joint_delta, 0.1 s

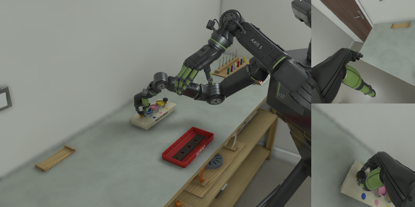R joints 33 33 -3 81 3 -88 46, 552 -496 80, 0 -1 -100, 58 -81 1, 11, tips 15 28 124, 15 64 126, 6 45 62, -10 43 56, -22 41 51. L joints 114 18 -75 81 76 -99 60, 533 44 451, 0 0 -100, -100 0 0, 96, tips 15 12 123, 21 -106 124, 4 -106 125, -13 -107 122, -28 -104 102. Torso joints 449. Base. Camera 965 909 885, -29 -84 -46, -95 33 0

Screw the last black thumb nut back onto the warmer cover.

R493499501497499508503489t501514496i502486496m500500500r500500500l500500500 B500500500
